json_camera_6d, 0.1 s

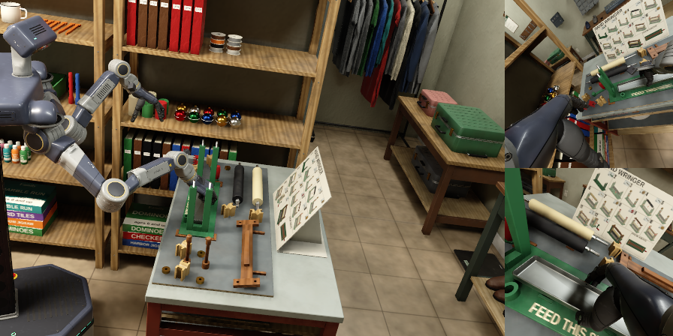R -206 131 2011, -16 75 64, 99 15 8, 50, tips 15 14 125, 24 80 126, 6 80 126, -11 43 56, -22 42 51. L -428 -200 2015, -14 88 46, -90 7 -42, 96, tips 15 12 123, 21 -106 124, 4 -106 125, -13 -107 122, -28 -104 102. Base. Camera 1114, 14 -88 -46
{"right": {"position": [-0.206, 0.131, 2.011], "rotation": [0.038, -0.648, 0.761, 0.986, 0.147, 0.075], "gripper": 0.050, "thumb": [0.015, 0.014, 0.125], "index": [0.024, 0.080, 0.126], "middle": [0.006, 0.080, 0.126], "ring": [-0.011, 0.043, 0.056], "little": [-0.022, 0.042, 0.051]}, "left": {"position": [-0.428, -0.200, 2.015], "rotation": [0.402, 0.478, -0.781, -0.904, 0.073, -0.420], "gripper": 0.096, "thumb": [0.015, 0.012, 0.123], "index": [0.021, -0.106, 0.124], "middle": [0.004, -0.106, 0.125], "ring": [-0.013, -0.107, 0.122], "little": [-0.028, -0.104, 0.102]}, "base": [0.000, 0.000, 0.000]}

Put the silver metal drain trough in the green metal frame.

{"right": {"position": [-0.207, 0.134, 2.013], "rotation": [0.036, -0.633, 0.773, 0.986, 0.148, 0.075], "gripper": 0.035, "thumb": [0.016, 0.032, 0.122], "index": [0.023, 0.070, 0.125], "middle": [0.006, 0.071, 0.124], "ring": [-0.011, 0.043, 0.056], "little": [-0.022, 0.042, 0.051]}, "left": {"position": [-0.428, -0.200, 2.015], "rotation": [0.401, 0.478, -0.781, -0.905, 0.074, -0.419], "gripper": 0.096, "thumb": [0.015, 0.012, 0.123], "index": [0.021, -0.106, 0.124], "middle": [0.004, -0.106, 0.125], "ring": [-0.013, -0.107, 0.122], "little": [-0.028, -0.104, 0.102]}, "base": [0.000, 0.000, 0.000]}
